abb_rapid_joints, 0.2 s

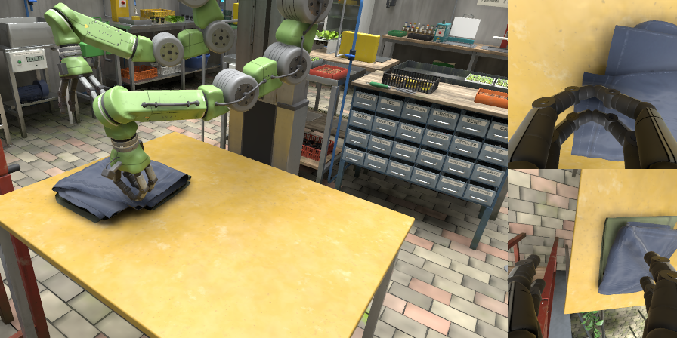R joints 35 -31 93 49 120 165 -26, 396 -349 192, 3 26 -96, -21 95 25, 126, tips 18 -74 147, 18 74 146, -18 74 147, -18 -75 146. L joints -22 13 45 37 138 133 -104, 498 -4 65, -21 -4 -98, 20 -98 0, 0, tips 18 7 143, 18 -4 142, -18 -5 143, -18 5 143. Torso joints 760. Base. Camera 1065 691 593, -76 -47 -45, -56 83 7
T_ROB_R: MoveAbsJ [35.3,-31.1,93.4,49.4,120.0,165.0,-25.9], vmax, fine, tool0;
T_ROB_R: g_MoveTo 126.1;
T_ROB_R: Set_thumb [18.3,-74.4,146.6];
T_ROB_R: Set_index [18.4,74.1,146.4];
T_ROB_R: Set_middle [-18.4,74.3,146.6];
T_ROB_R: Set_ring [-18.4,-74.6,146.0];
T_ROB_L: MoveAbsJ [-22.1,12.8,44.6,37.5,138.2,132.6,-104.0], vmax, fine, tool0;
T_ROB_L: g_MoveTo 0.0;
T_ROB_L: Set_thumb [18.5,6.9,143.2];
T_ROB_L: Set_index [18.4,-3.8,142.2];
T_ROB_L: Set_middle [-18.4,-5.3,143.1];
T_ROB_L: Set_ring [-18.4,5.3,142.9];
Set_torso [760.0];
Set_base [0.0,0.0,0.0];

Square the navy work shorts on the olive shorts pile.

T_ROB_R: MoveAbsJ [35.3,-31.0,93.3,49.4,120.0,165.0,-25.8], vmax, fine, tool0;
T_ROB_R: Set_thumb [18.3,-74.2,146.7];
T_ROB_R: Set_index [18.4,73.8,146.4];
T_ROB_R: Set_middle [-18.4,73.6,146.4];
T_ROB_R: Set_ring [-18.4,-74.5,146.1];
T_ROB_L: MoveAbsJ [-22.7,10.9,47.0,38.5,136.6,133.9,-104.9], vmax, fine, tool0;
T_ROB_L: Set_thumb [18.5,12.0,145.2];
T_ROB_L: Set_index [18.4,-8.8,145.2];
T_ROB_L: Set_middle [-18.4,-8.3,145.1];
T_ROB_L: Set_ring [-18.4,9.3,144.9];
